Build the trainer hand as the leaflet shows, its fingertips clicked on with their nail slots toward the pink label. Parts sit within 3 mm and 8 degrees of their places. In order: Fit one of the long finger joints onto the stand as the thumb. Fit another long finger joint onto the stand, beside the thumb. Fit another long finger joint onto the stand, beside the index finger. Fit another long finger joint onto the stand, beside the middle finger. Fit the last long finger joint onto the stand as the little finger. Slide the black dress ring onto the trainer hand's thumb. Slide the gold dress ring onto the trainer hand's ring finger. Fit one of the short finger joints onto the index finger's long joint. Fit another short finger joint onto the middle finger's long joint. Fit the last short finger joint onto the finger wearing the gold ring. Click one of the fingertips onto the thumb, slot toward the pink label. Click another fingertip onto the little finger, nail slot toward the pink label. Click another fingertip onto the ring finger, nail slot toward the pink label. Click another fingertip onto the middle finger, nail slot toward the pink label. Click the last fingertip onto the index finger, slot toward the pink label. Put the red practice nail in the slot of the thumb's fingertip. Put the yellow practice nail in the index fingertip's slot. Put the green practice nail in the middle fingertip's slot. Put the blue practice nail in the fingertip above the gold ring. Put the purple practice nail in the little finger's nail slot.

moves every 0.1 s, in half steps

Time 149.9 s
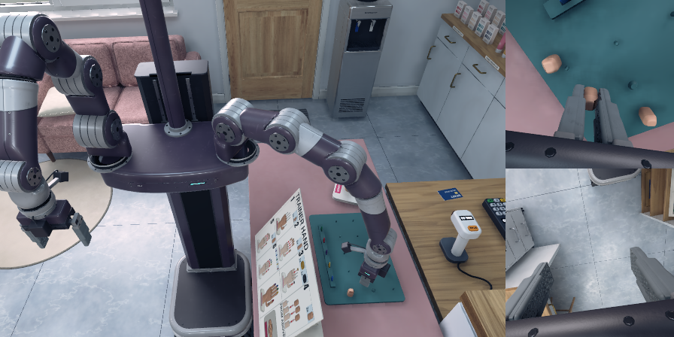C545 R383678368500600501600500505094e388572418 L586763386501600499558500582017e553647405

L504438576501478502500
L506436595503466501500
L508434603503456501500
L508436603501450502500
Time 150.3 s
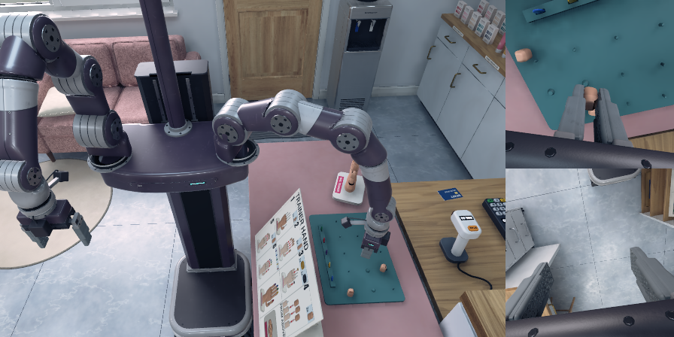C545 R383678368500600501600500505094e388572418 L588750405501600499537500593017e556631417

L508436603501446502500
L508436603503442501500
L508436603503438501500
L508436603503436501500
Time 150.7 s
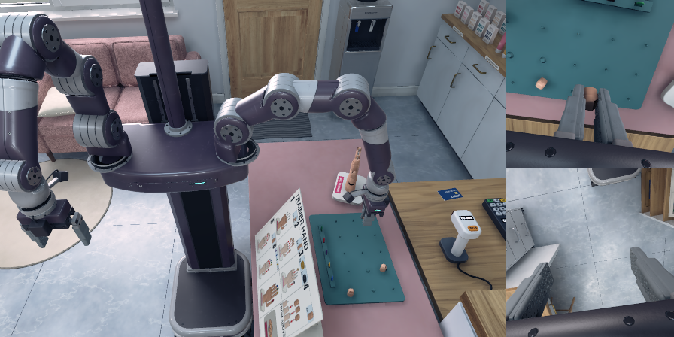C545 R383678368500600501600500505094e388572418 L590736427500600499494501600017e556617433

L508436603503434501500
L510436604501434502500
L509440607500434500500
L508448609502438499500
